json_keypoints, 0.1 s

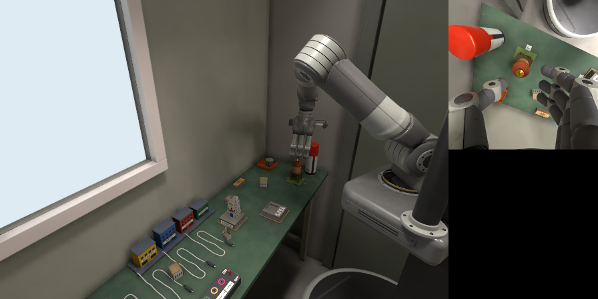R 525 -28 849, 10 -2 -99, -68 73 -8, 59, tips 0 -42 175, 30 40 178, 0 40 178, -30 40 178. Camera -240 778 1361, 80 -42 -42, -48 -87 -5
{"arm": {"points": [512.4, -25.7, 968.5, 551.7, -56.1, 852.4, 498.0, 1.0, 845.9], "thumb": [0.0, -41.9, 175.5], "index": [30.3, 39.9, 178.1], "middle": [0.0, 40.0, 177.7], "ring": [-30.3, 39.7, 178.0]}}

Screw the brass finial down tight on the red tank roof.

{"arm": {"points": [487.6, -18.4, 987.4, 540.3, -48.1, 876.3, 483.5, 6.6, 863.5], "thumb": [0.0, -42.6, 175.3], "index": [30.3, 40.7, 177.9], "middle": [0.0, 40.6, 177.6], "ring": [-30.3, 40.1, 177.6]}}
